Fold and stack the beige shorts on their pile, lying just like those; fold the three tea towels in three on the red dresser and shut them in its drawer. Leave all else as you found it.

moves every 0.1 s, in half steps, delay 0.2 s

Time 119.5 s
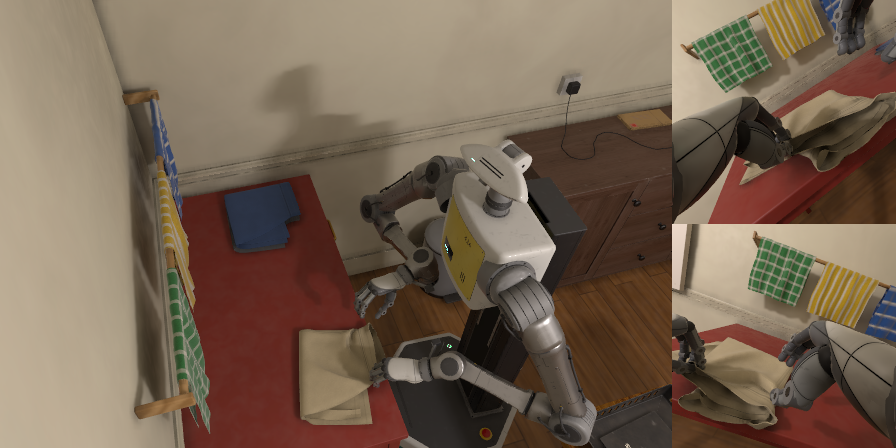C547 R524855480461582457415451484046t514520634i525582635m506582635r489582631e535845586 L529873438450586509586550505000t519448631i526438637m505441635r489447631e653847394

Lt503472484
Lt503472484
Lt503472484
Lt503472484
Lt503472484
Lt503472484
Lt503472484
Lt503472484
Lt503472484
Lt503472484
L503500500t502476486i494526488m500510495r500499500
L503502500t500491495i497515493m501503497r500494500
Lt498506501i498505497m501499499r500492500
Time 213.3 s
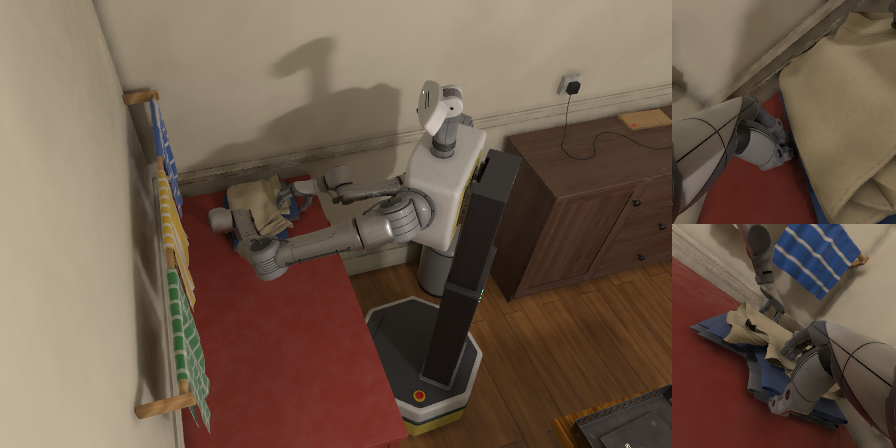C547 R455873613451587495414450491068t512512634i525596635m507596635r489596631e585859638 L393878589495599513534514407000t518454634i526444636m506446634r489445632e450799491

R514462508i500498500m500498500r500498500 L501432479t500503500i500498500m500497501r500497500
R513460510t500497500i500499500m499500500r500499500 L511430471503498503500t499508501i500493500m500492501r500493500
R513466510t499493500i500498500m500498500r500498500 L520440464506498503500t499505501i500497500m500496500r500497500
R513474507t499491500i500499500m500499500r500499500 L537452458510498501500t499506501i500495500m500494500r500495500
R513478504t499495500 L554458455513498504500t500502500i500498500m500498500r500498500
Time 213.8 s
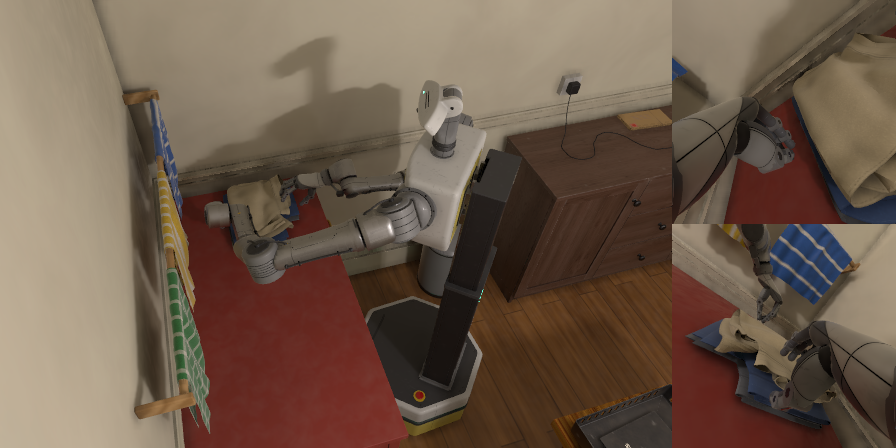C547 R458865615450587495414450491063t513515634i525595635m506595635r489595631e587857642 L393864584493599514535516408002t517459634i526440636m506441635r489440632e448792483

R513482504t500497500 L571468452514496505500t499505500i500495500m500494500r500494500
R511482505t500501500i500499500m500498500r500499500 L581472453514496505500t500501500i499499500m500498500r500498500
R511484505t500501500 L584482456516496504500t499503500i499497500m500496500r500496500
R511484505i500499500r500498500 L581492462516498504500t500501500m500499500r500499500
R511486508t500503500i500499500r500498500 L580498466513498504500t499504500i500495500m500495500r500495500
